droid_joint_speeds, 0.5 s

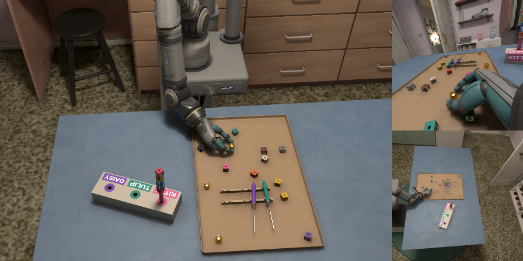R joints 29 32 16 135 -61 -48 76, 452 88 859, 11 81 -57, 99 -13 0, 13, tips 13 21 104, 13 57 105, 6 36 62. Torso joints 516. Base. Camera 1356 -87 1852, -70 6 -71, 8 100 0

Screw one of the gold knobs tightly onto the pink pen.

[0.00, 0.01, 0.00, 0.00, 0.01, 0.00, -0.01, 0.92, 0.000, 0.010, 0.000, 0.000, -0.007, 0.000, 0.000, 0.000, 0.000, 0.000, 0.000, 0.000, 0.000]
